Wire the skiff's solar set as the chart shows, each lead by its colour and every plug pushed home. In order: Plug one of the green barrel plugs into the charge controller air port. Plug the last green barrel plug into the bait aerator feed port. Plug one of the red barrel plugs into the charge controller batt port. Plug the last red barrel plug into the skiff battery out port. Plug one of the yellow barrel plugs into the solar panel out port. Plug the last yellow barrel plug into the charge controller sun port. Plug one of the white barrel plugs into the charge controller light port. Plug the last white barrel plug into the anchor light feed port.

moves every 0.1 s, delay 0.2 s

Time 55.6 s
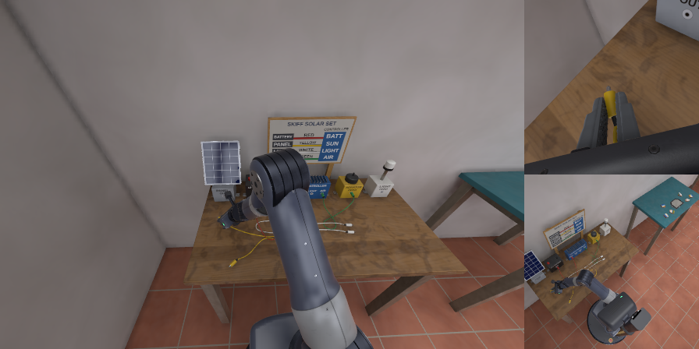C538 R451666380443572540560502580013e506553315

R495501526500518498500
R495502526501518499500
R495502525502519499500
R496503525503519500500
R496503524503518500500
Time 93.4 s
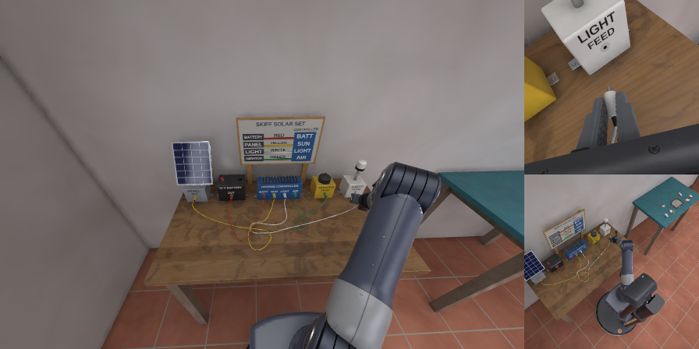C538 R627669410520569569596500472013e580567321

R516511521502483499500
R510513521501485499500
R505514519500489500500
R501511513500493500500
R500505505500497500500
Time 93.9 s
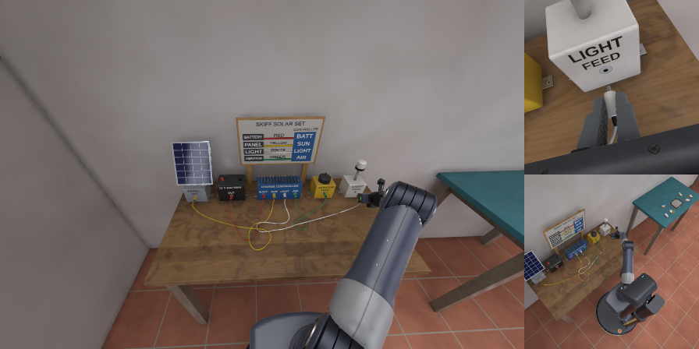C538 R634675421499568573600500501013e590585325

hold
hold
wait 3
R498499500
hold
hold
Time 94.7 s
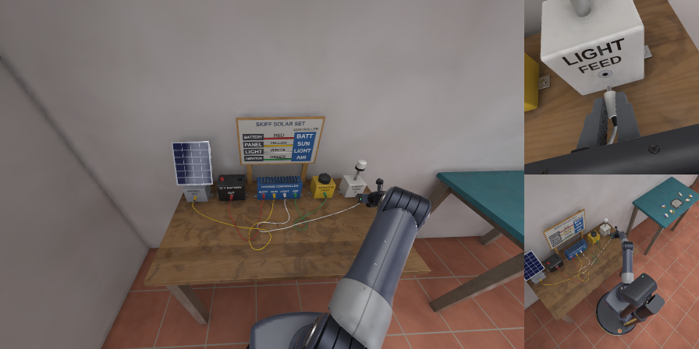C538 R634677422497568573600500504013e591588326

hold
hold
R500498501
R500497503
R500497504
R500497504
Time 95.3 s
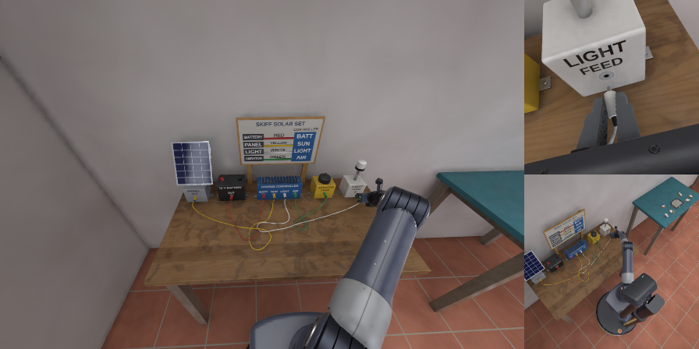C538 R634677423497568573600500504013e591588326

R500498505
R500499505
R500499505
R499499505
R499499505
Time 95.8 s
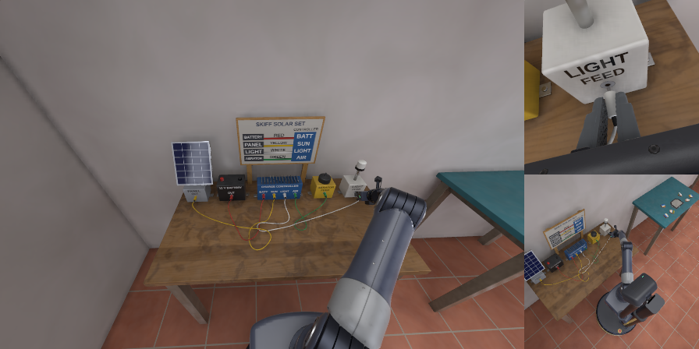C538 R634676426497568573600500504013e590591328

R500498506
R500498507
R500498508
R500498509
R500498511
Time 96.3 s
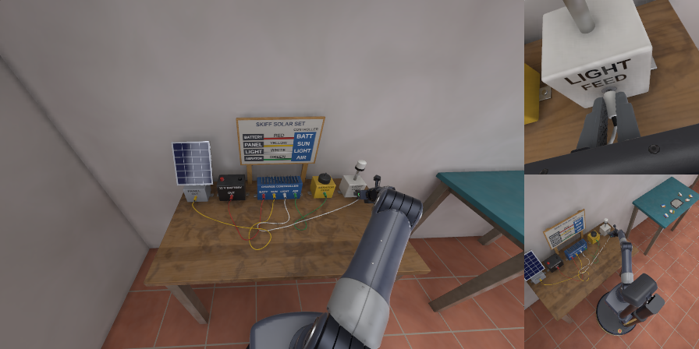C538 R634676429497569572600500504013e590593329

R500498511
R500499500500500500500
R500499500501500499500
hold
hold
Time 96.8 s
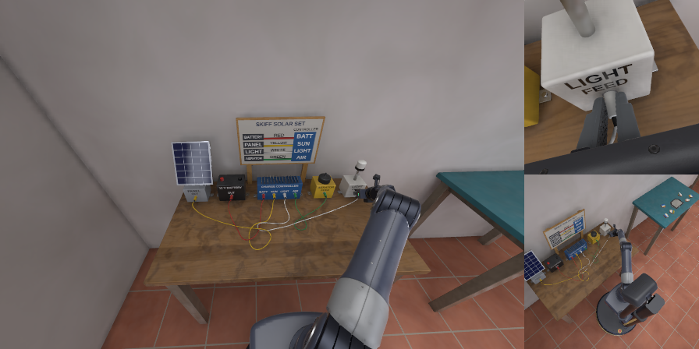C538 R634676429497569572600500504013e590593329

hold
hold
R500498500501501500500
R500498499
R500498498
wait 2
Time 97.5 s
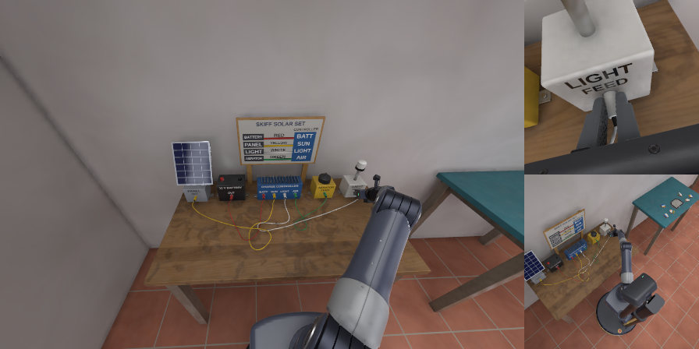C538 R634676429498568573600500503013e590593329

R500498498500500500518
hold
hold
hold
hold
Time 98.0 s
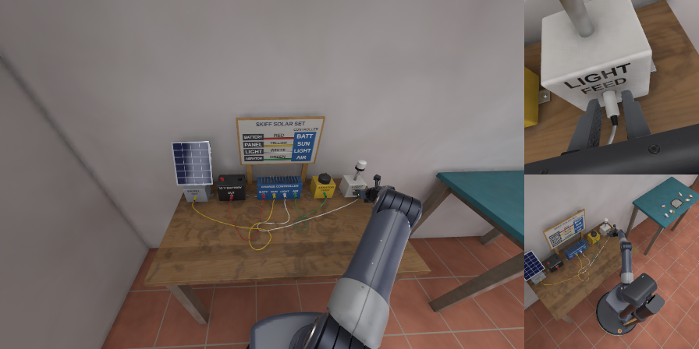C538 R634676429498568573600500503031e590592329

hold
R499493495
R499484488
R500475480
R501471471
R501469465
R500470463
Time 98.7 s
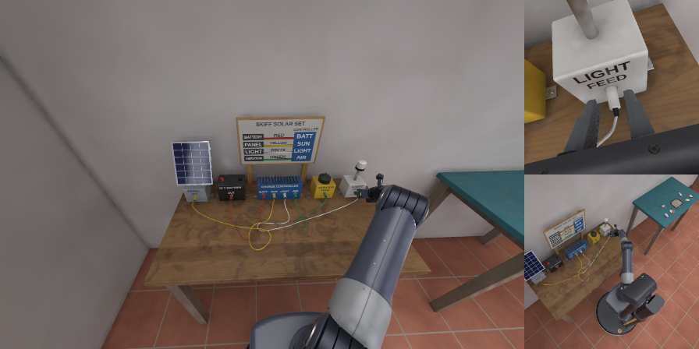C538 R634669423498568573600500503031e589581323

R500471462
R501472463
R501475466
R500479471
R500486480
